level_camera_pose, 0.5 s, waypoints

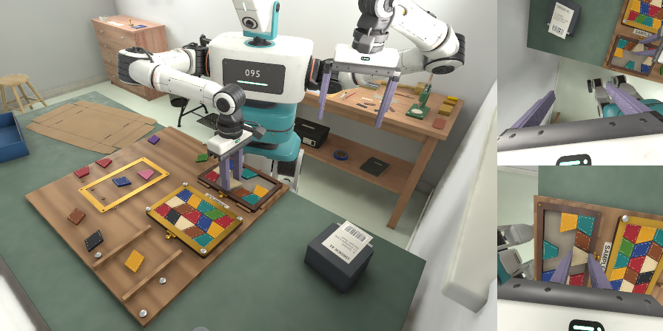R -39 556 644, 0 100 1, -62 1 -78, 38. L 257 342 647, 0 100 0, -96 0 27, 128. Base. Camera 602, 1 61 79, 100 -2 0
R490639411500600501438501422038 L564585412500600500404500527128 B500500500

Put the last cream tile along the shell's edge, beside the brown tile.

R490640411500600501438501422035
